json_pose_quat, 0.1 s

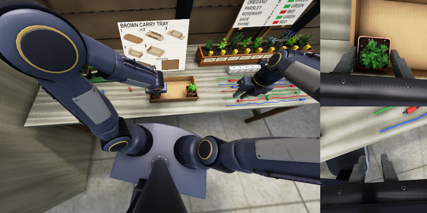R 359 -336 162, 0 0 -100, 0 -100 0, 26. L 358 95 75, 33 8 -94, 24 -97 0, 61. Base. Camera 29 10 642, 38 7 -92, 18 -98 0
{"right": {"position": [0.359, -0.336, 0.162], "rotation": [0.000, 1.000, -0.001, -0.002], "gripper": 0.026}, "left": {"position": [0.358, 0.095, 0.075], "rotation": [0.020, -0.978, -0.119, -0.171], "gripper": 0.061}, "base": [0.000, 0.000, 0.000]}

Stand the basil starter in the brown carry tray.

{"left": {"position": [0.358, 0.095, 0.095]}}
